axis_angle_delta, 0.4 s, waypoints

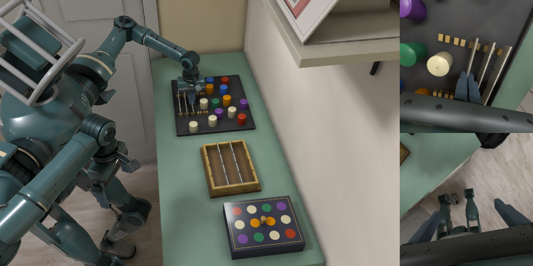R 319 -150 1093, 0 0 -100, 0 -100 0, 110. L 304 499 849, -1 1 -100, -91 -42 0, 1. Base. Camera 712 -618 1865, -22 66 -71, 95 30 -1

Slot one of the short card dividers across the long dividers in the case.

left position: 0.4 -0.5 4.8; rotation: 0.01 -0.07 1.00 1.3; gripper: 0.0
base: 0.0 0.0 0.0
